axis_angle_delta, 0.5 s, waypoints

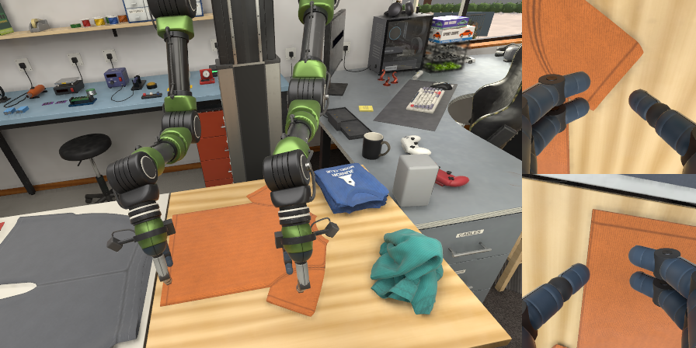R 650 -303 92, 0 0 -100, -97 -25 0, 31, tips 0 -24 145, 12 24 147, -12 24 147. L 727 -17 93, 0 1 -100, 100 0 0, 31, tips 0 25 145, 12 -23 147, -12 -23 147. Base. Camera 1134 -121 632, -83 9 -55, 15 99 -7

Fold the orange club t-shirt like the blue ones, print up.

right position: 0.0 -0.2 -4.9; rotation: -0.51 0.86 0.01 1.0; thumb: 0.0 0.0 0.0; index: 0.0 0.0 0.0; middle: 0.0 0.0 0.0
left position: 0.0 0.1 -4.9; rotation: -0.37 0.86 -0.36 1.3; gripper: 3.0; thumb: 0.0 0.0 0.1; index: 0.0 0.0 0.0; middle: 0.0 0.0 0.0
base: 0.0 0.0 0.0
